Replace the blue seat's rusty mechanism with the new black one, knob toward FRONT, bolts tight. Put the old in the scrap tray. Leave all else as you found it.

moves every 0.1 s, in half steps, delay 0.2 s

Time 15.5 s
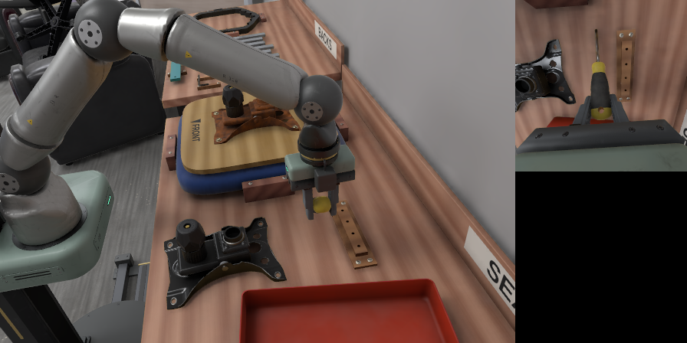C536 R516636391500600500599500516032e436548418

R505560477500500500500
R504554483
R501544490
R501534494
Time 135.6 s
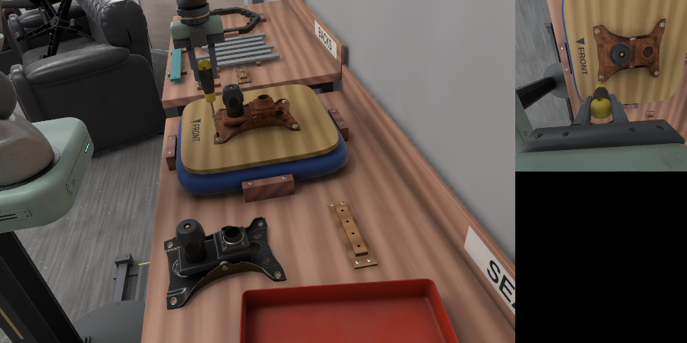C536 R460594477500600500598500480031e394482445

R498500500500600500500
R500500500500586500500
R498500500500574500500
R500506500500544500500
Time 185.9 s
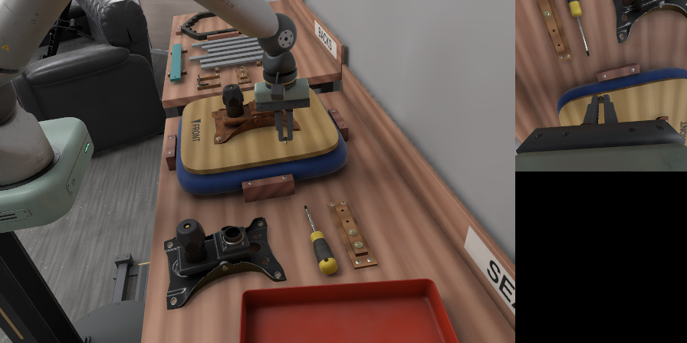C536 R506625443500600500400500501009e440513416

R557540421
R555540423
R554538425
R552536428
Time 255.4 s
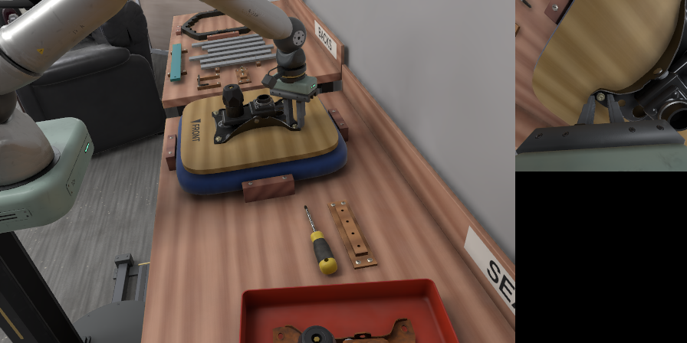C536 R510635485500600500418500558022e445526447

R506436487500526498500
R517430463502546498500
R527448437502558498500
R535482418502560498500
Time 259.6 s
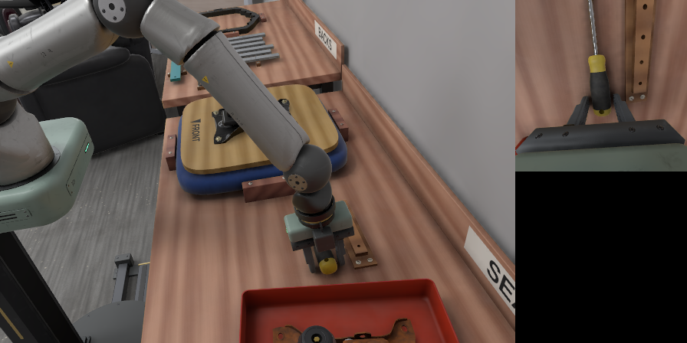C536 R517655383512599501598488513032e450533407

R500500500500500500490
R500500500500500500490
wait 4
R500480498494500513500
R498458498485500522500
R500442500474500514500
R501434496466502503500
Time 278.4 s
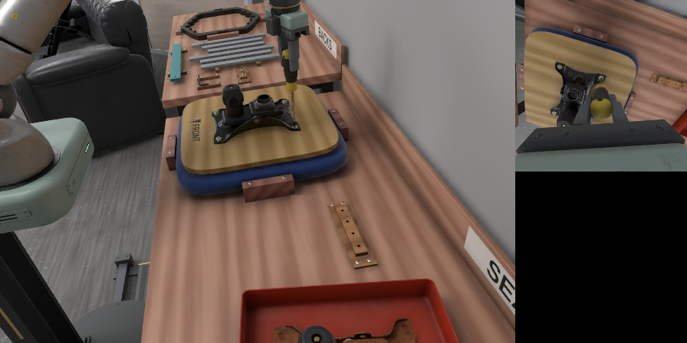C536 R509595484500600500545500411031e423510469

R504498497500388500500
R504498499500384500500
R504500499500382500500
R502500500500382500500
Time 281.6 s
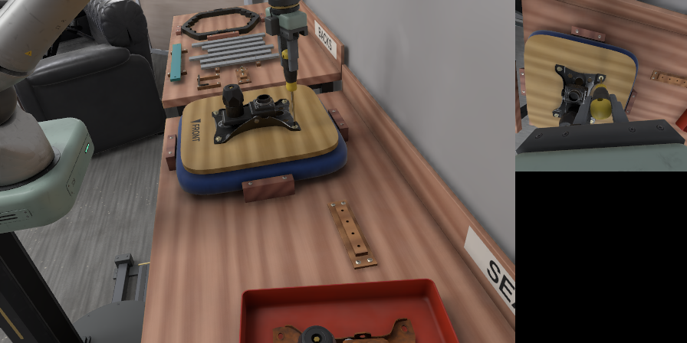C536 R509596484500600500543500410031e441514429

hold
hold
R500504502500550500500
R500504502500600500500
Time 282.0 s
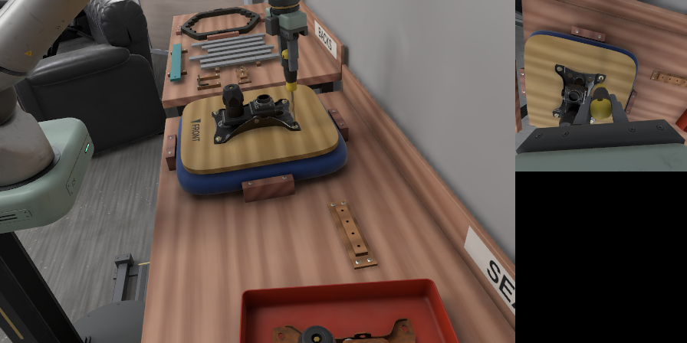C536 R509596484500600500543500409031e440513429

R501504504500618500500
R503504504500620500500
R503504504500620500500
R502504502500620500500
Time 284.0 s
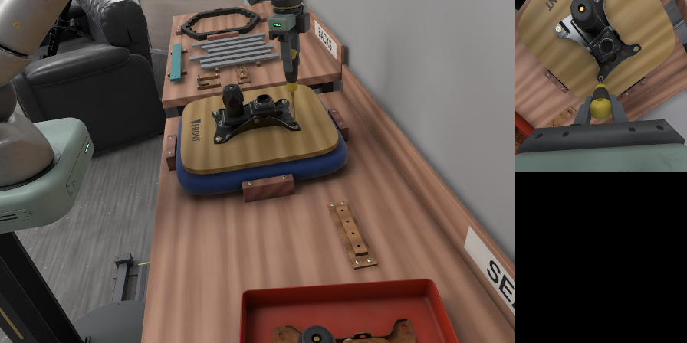C536 R510596483500600500565500576031e428508457

R498504500498620500500
R498504500498620500500
R498504500500622500500
R498504500500622500500
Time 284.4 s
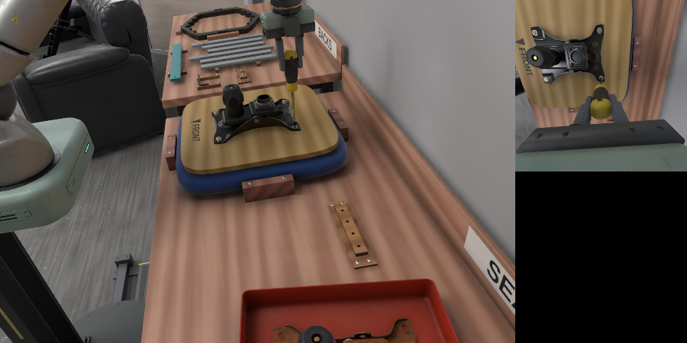C536 R509596483500600500600500497031e426509463

R498504502498620500500
R499502504498610500500
R498496502498570500500
R498488500500518498500
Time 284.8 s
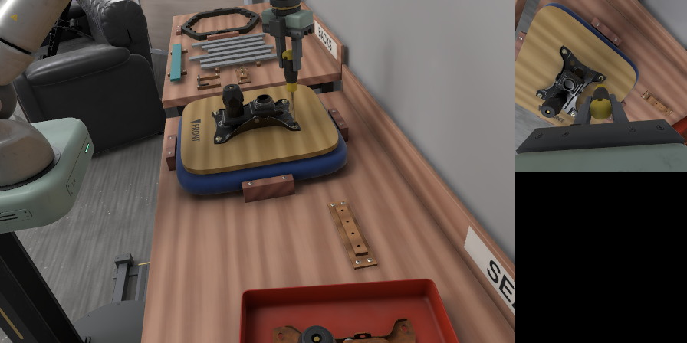C536 R509596483500600501560501420031e424511469

R500488498500456500500
R502494498500408500500
R504500499500388500500
R502498500500382500500
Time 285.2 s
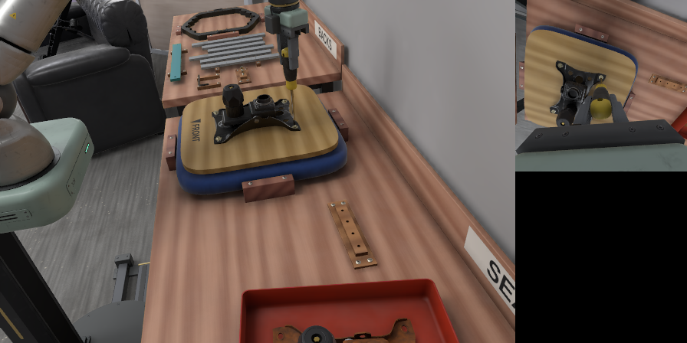C536 R509595484500600500564500423031e424510468

R504498499500382500500
R504500497500382500500
R502500500500382500500
R502500502500384502500
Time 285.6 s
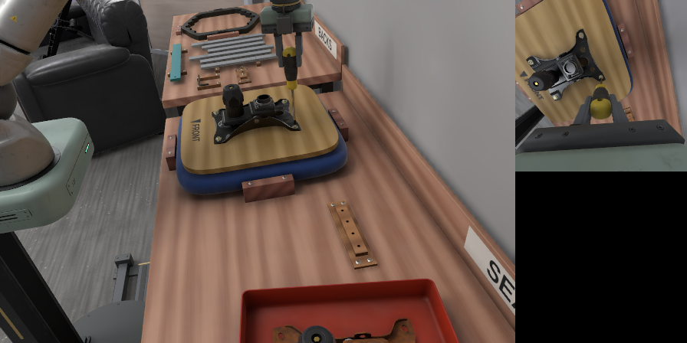C536 R509595483500600500600500502031e426508461

R502498502500384502500
R502500502500382500500
R500500502500382500500
R501500504500382500500
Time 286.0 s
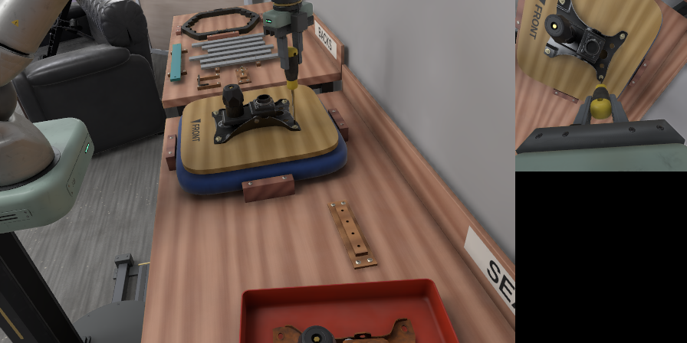C536 R510594483500600500561500579031e429508455

R503498504500384500500
R500498502500384500500
R498500502500382500500
R498500502500382500500
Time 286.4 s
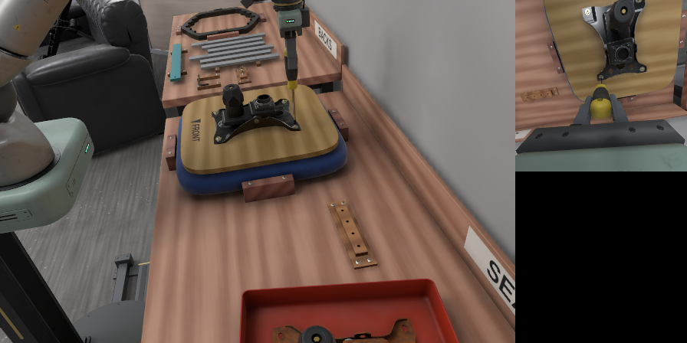C536 R510594484500600500476500597031e431508450

R498500502500382500500
R498500502500384500500
R496500501500384500500
R496500501500382500500
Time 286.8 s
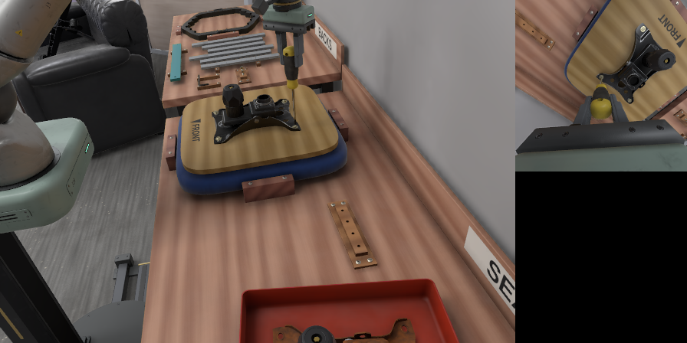C536 R510594485500600500409500542031e433508444

R498500500498382500500
R498500498498382500500
R498500498500382500500
R498500498502384500500
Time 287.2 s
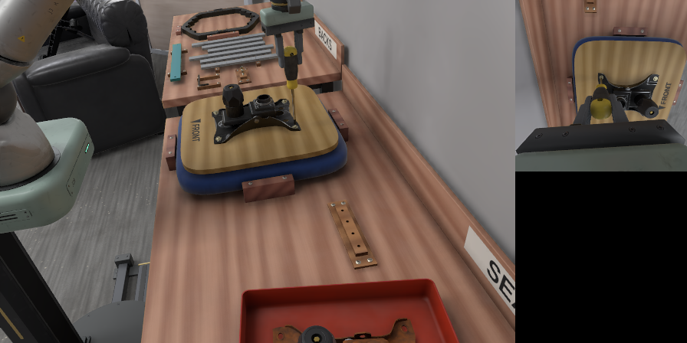C536 R509594485500600500411500455031e436509439

R498500498500384500500
R498500498500382500500
R500500498500382500500
R499500496500392500500
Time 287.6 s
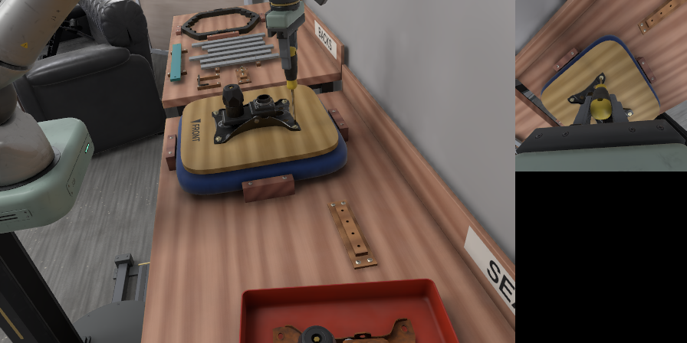C536 R509594484500600500480500402031e438511433

R500508498500434500500
R500514500500476500500
R500510500
R500504500
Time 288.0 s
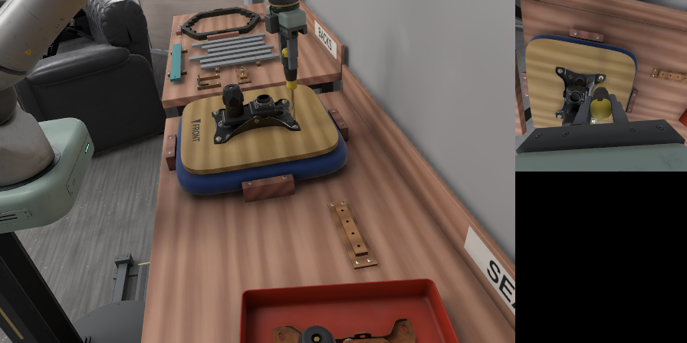C536 R509596484500600500542500409031e440513429

hold
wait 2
R500504502500550500500
R500504502500600500500
R501504504500618500500
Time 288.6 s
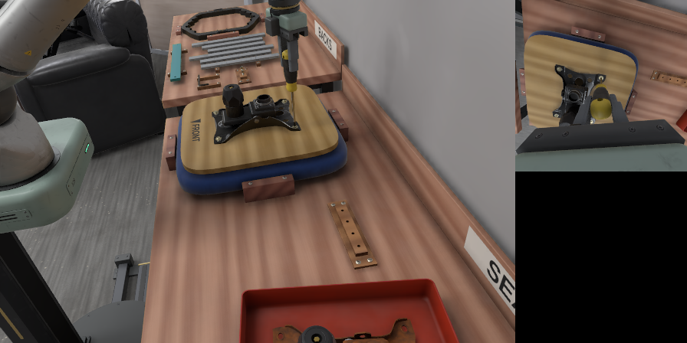C536 R509596484500600500529500404031e440513430

R503504504500620500500
R502504502500620500500
R502504502500620500500
R502504502500620500500
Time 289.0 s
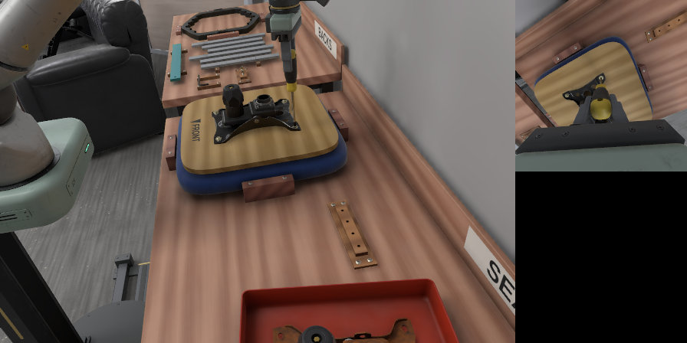C536 R509596484500600500453500412031e437510436

R502504502500620500500
R502504502500620500500
R502504502500620500500
R504504499500620500500
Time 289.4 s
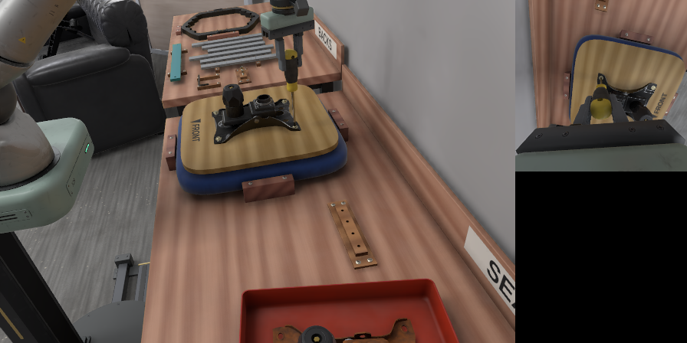C536 R509596484500600500402500481031e435509442

R504504499500620500500
R502504500500620500500
R502504500498620500500
R502504498500620500500
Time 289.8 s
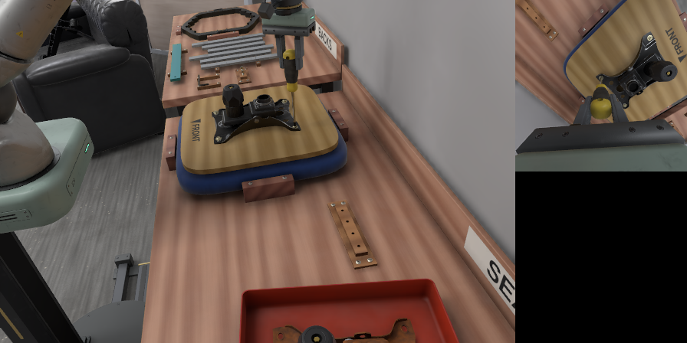C536 R510596484500600501424499565031e432508448

R502504498500620500500
R500504498500620498500
R500504498498620500500
R500504498500620500500
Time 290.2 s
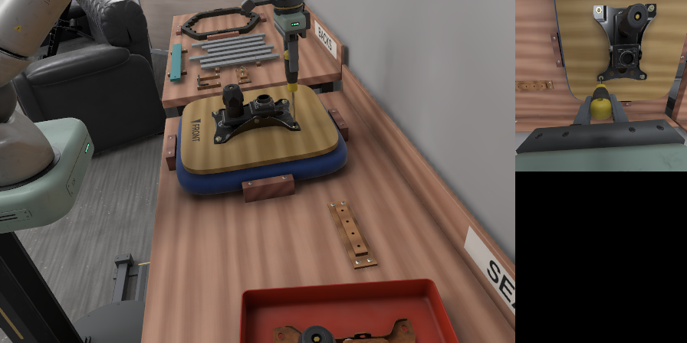C536 R510596484500600501503499600031e430508454

R500504498500620500500
R498504498498622500500
R498504500498620500500
R496504501498620500500
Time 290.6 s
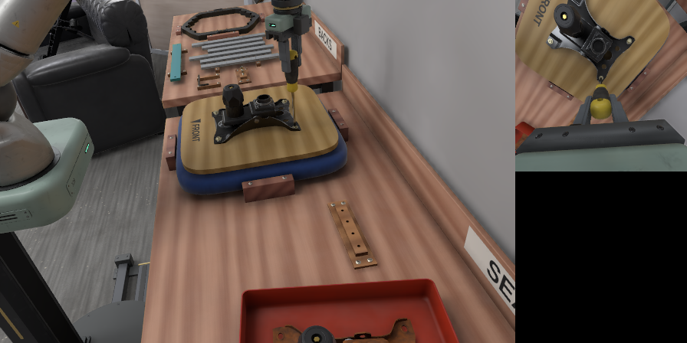C536 R510596483499600501587500550031e428509459

R496504501498620500500
R498504500500620500500
R498504500500620500500
R498504502498620500500
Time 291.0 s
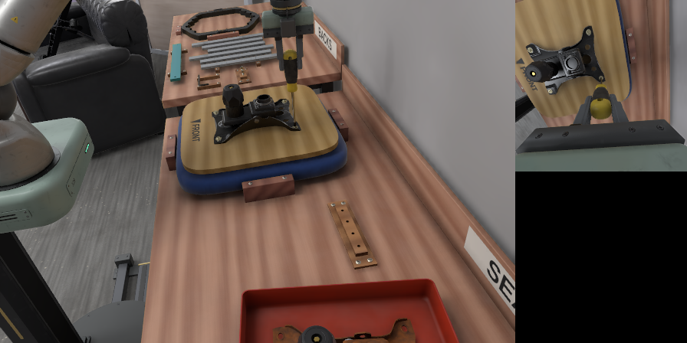C536 R509596483500600500597500474031e425510465

R498502502498612500500
R498496502498570500500
R498488500500518500500
R500488498500456500500
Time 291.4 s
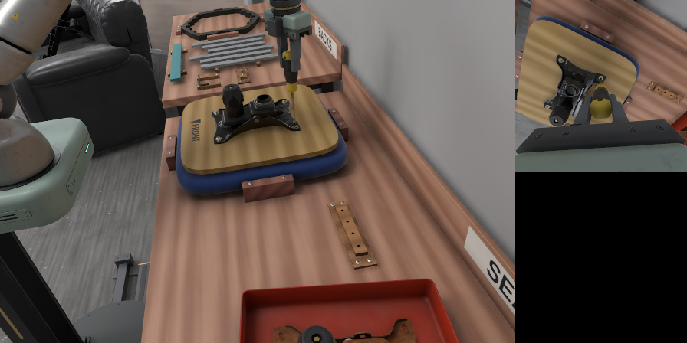C536 R509596484500600500547501412031e423512470

R502494498500408500500
R504498499500386500500
R502498500500382500500
R502500498500384500500
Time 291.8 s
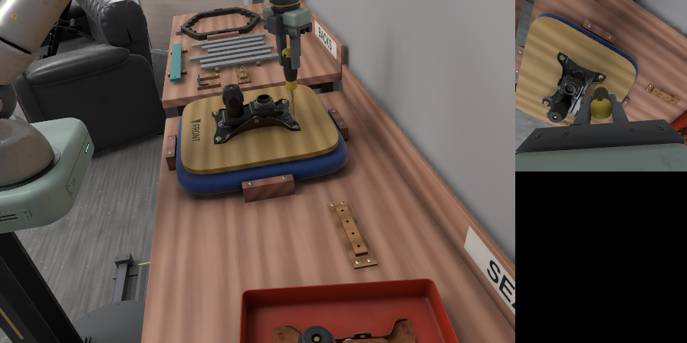C536 R509595483500600500579500439031e424510466

R504500499500384500500
R504500499502382500500
R502500502502382500500
R500498502500382500500
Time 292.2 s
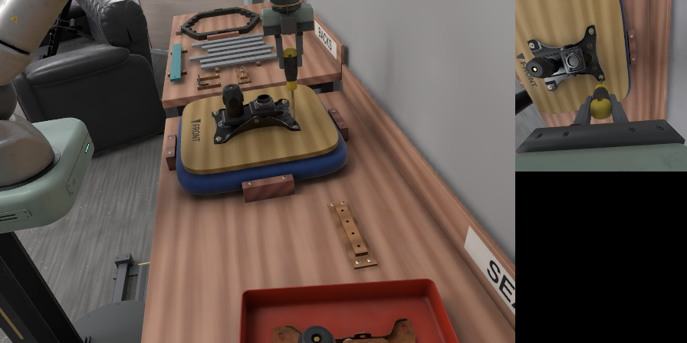C536 R510595483500600500597500524031e427508460

R500498502498384500500
R502500502500384500500
R502500502500382500500
R500500502500382500500
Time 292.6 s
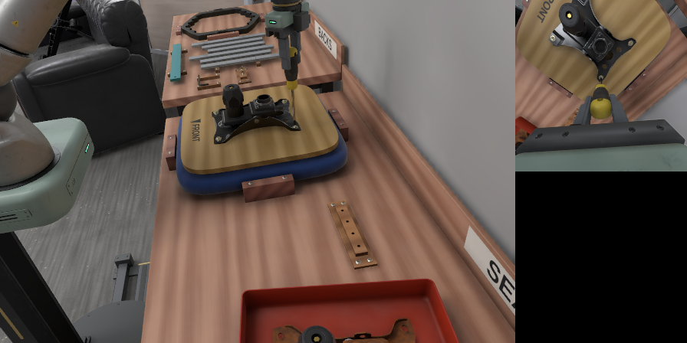C536 R510595484500600500531500595031e429507454

R500500502500382500500
R500500502500384500500
R498500502500384500500
R496500503500382500500
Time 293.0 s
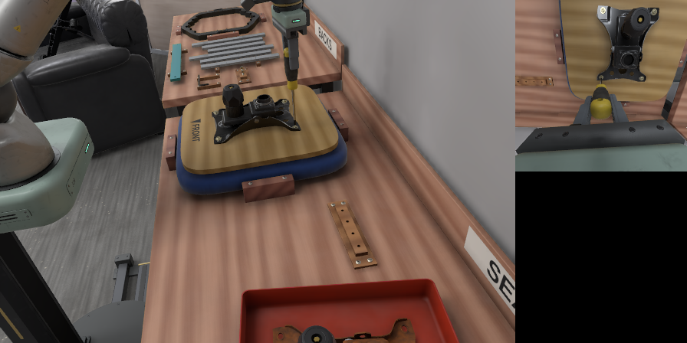C536 R510595484500600500455500589031e432508449

R498500502498382500500
R498500502498382500500
R498500500500382500500
R496500499500384500500
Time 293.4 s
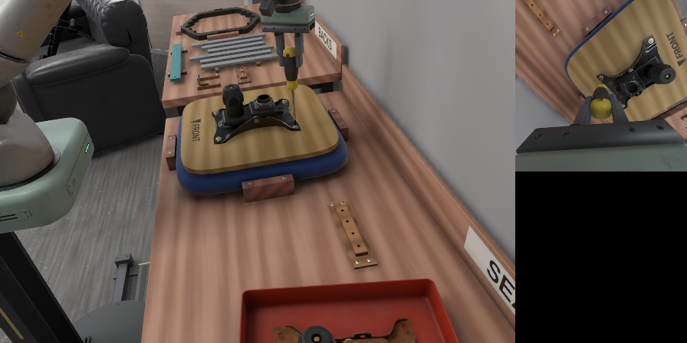C536 R510595485500600500400500509031e434508443

R496498499500384500500
R498498500500382500500
R498500498500382500500
R500502498500382500500
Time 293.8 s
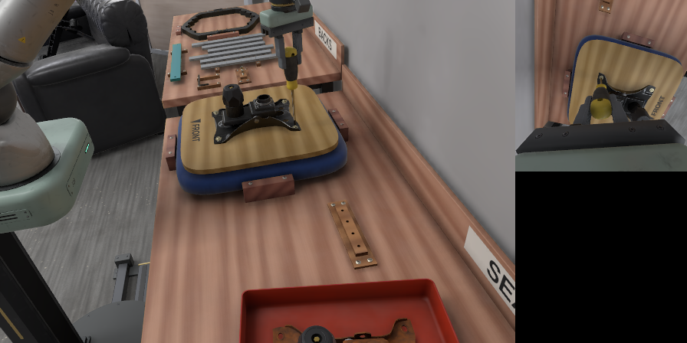C536 R509595485500600500423500436031e436509437

R500500498500382500500
R499500496500384500500
R497500496500392500500
R500508500500432500500
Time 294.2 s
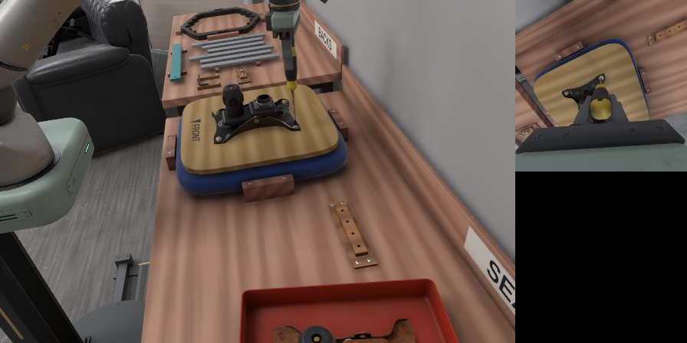C536 R509595484500600500502500400031e439512431

R500514502500476500500
R500510500
hold
hold
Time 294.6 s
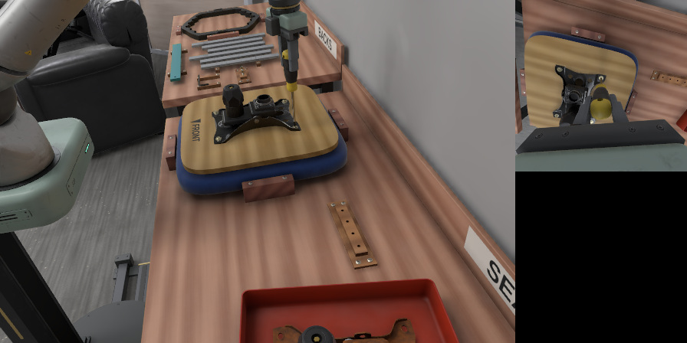C536 R509596484500600500543500409031e440513429

hold
hold
R502504500500520500500
R502504502500544500500
R500504502500564500500
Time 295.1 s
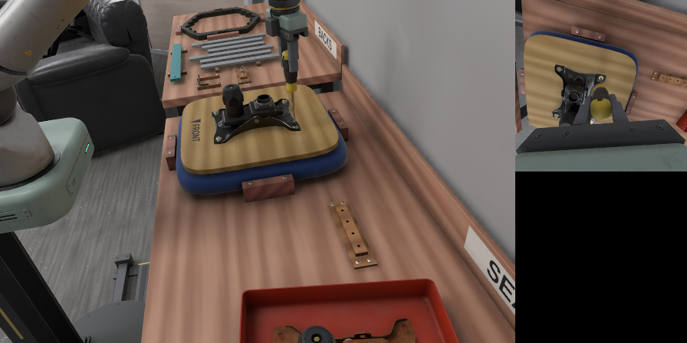C536 R509596484500600500537500407031e440513430

R500504502500578500500
R500504502500584500500
R500504502500586500500
R500504502500588500500
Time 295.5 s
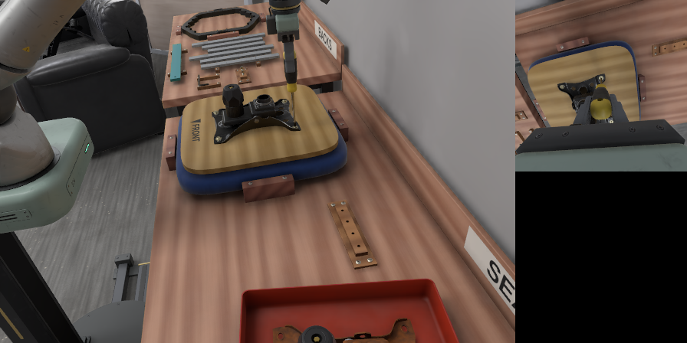C536 R509596484500600500484500401031e439512433

R500504502500588500500
R502504502500588500500
R502504502500586500500
R500500500500490500500
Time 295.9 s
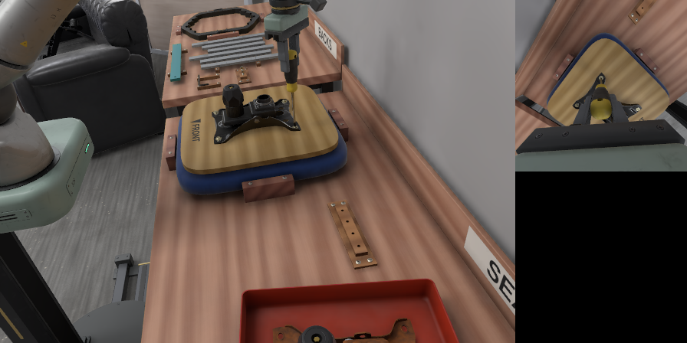C536 R509596484500600500424500435031e437510438

hold
hold
hold
hold
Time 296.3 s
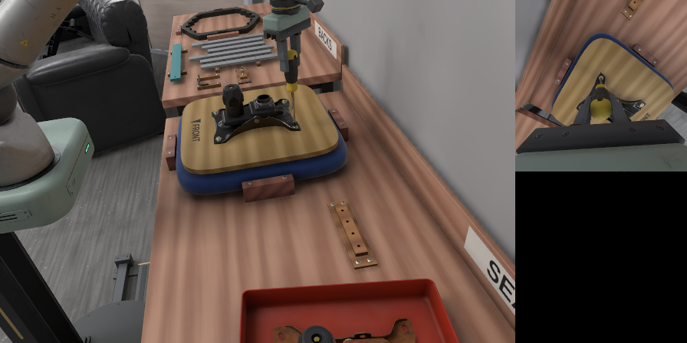C536 R509596484500600500432500427031e437510437

R500502500500518500500
R500506502500536500500
R500506502500544500500
R500506502500542500500
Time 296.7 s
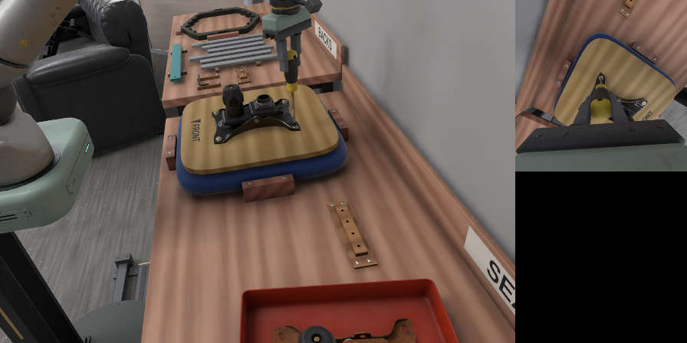C536 R509596484500600500420500440031e436510438

R502506500500530500500
hold
R500506500
R500506500
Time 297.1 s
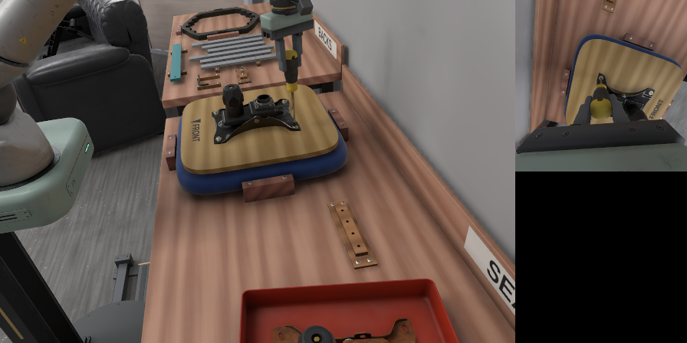C536 R509596485500600500413500451031e436510440

hold
R500504500500500500500
R500502500500492500500
R500494500
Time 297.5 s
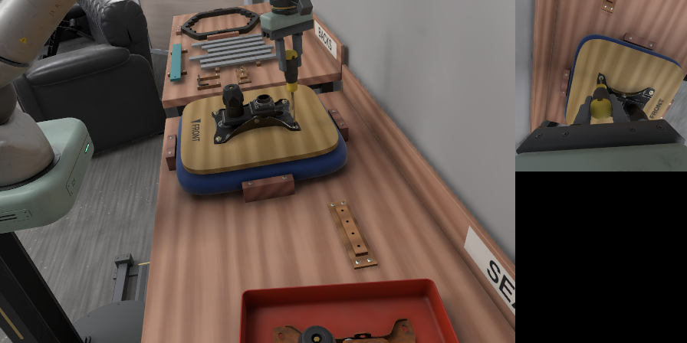C536 R509596485500600500413500450031e436509440

R500484502500492500500
R498474516500470500500
R495472537500442500500
R492482556500420500500
